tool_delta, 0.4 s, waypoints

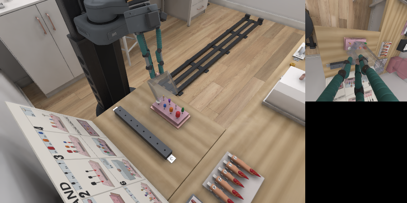R -8 400 453, 19 90 -39, 98 -18 7, 26. Base. Camera 577, -3 78 63, 100 4 0

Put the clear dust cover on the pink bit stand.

R492510503493505552492 B500500500
